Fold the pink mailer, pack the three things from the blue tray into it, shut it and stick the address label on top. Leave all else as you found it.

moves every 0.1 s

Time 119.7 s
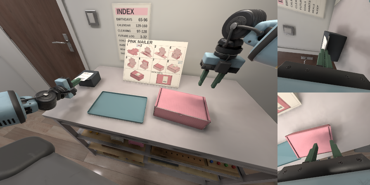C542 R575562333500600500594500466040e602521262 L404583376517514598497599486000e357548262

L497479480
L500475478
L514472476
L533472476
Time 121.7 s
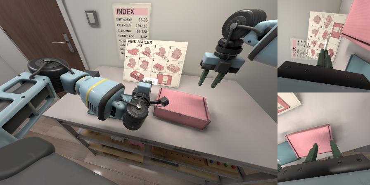C542 R575562333500600500594500466040e602521262 L517567344531514594495599487000e431540320

L562502470500506500500e560505499
L560503467e566508493
L558503466e567505487
L554503467e561501483
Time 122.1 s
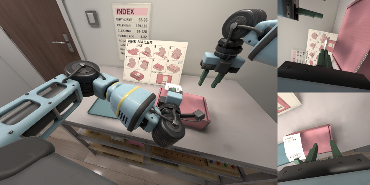C542 R575562333500600500594500466040e602521262 L543569330536514592495599487000e459543317

L544502472e549503482
L532502479e533503486
L517501489
hold
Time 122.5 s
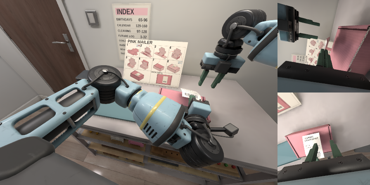C542 R575562333500600500594500466040e602521262 L557569321536514592494599487000e475544311

hold
hold
R490511503 L499509498500501500500
R480522507 L497517496
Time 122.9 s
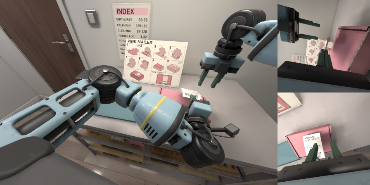C542 R574563334500600500594501466040e601521263 L557570321536514592495599487000e475545311

R475527509 L496521495
R477526510 L497520495
R481528507 L498520493
R486529505 L498519493500501500500
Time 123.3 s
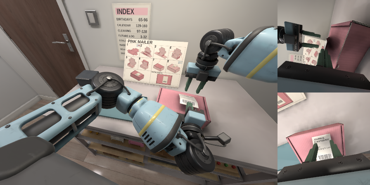C542 R565573337500600500594500466040e596527267 L556578319537514592495599487000e475550310

R492527503 L499511496
R497522501 L499504499
R500517500
R501513500
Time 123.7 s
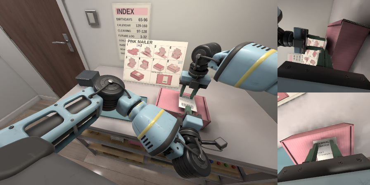C542 R562584338500600500594500466040e595532268 L556582317537514592495599487000e475552310

R500508500
hold
hold
L500500499500500500510
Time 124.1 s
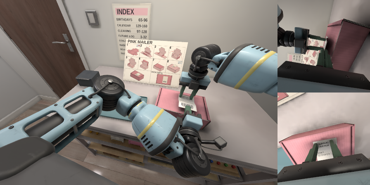C542 R562585338499600501594501466040e596532268 L556582317538514592495599487000e475552310

L499499499501500500512e502496499
L498498497501501500500
L494499496500504500500
L483499494498508501500
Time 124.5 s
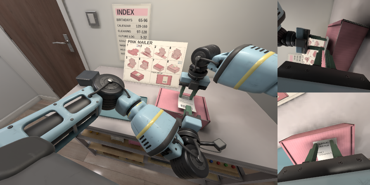C542 R562585338499600501594501466040e596532269 L554582316540514591495599487012e474551311

R500506500 L472497493496513502500
R500500500 L461496500494517504500
R500494498 L454495508493518506528e423473521
R496493488 L450491514492515507500e418467512
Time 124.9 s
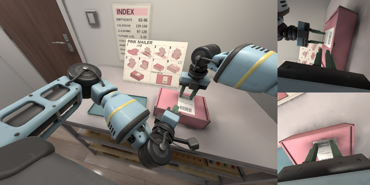C542 R562584338499600500594501466040e596532268 L539580315558523578486597482016e450543319

R492496478 L451488516491510508500e418465503
R494504481 L452487518490507509500e421466493
R498509492 L453486520490505510500
R499511499 L452486521490505510500
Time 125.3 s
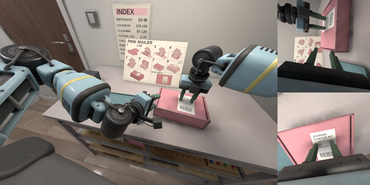C542 R559585331500600500594500466040e600532266 L518574323563540566472592472040e416529317

R500507500 L456486519491505508500
R500501500 L473492511494503505500
R499494498 L491498504498501502500
R496493488
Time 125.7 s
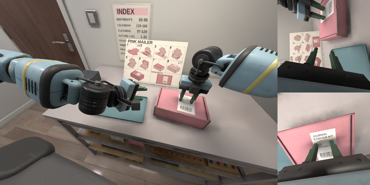C542 R559584331500600500594500466040e601531265 L506570327564550559463587466040e398523308

R493497478e512493492
R493504481 L500499500
R497509492
R499511498
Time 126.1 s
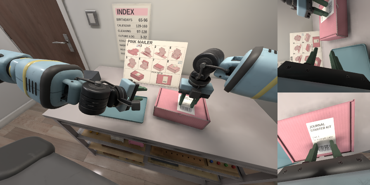C542 R557585324500600500594500466040e604531263 L506570327563550559463587466040e398524308

R500507500
R500501500
R499494498
R496493488
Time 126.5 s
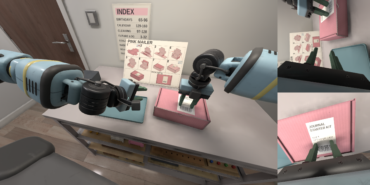C542 R557585324500600500594501466040e604530262 L506570327563550559463587466040e398524308

R492496479
R494504482
R497509492
R500511499
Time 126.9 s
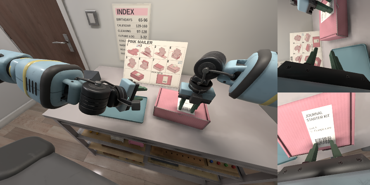C542 R554585317500600500594500466040e607530261 L506570328563550559463587466040e398524308

R500508500
R500509500
hold
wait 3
L501501502
